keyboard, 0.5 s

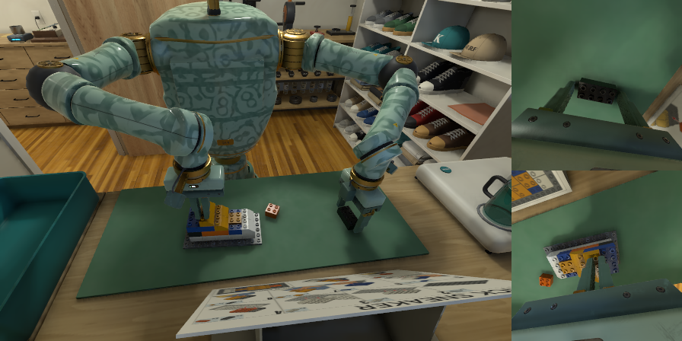R -120 422 345, -1 100 -1, -100 -1 -7, 8. L 252 496 400, -1 100 0, 23 0 -97, 78. Base. Camera 1366, 0 65 76, 100 0 0

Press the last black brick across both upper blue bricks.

R> z36 L> s1 x26
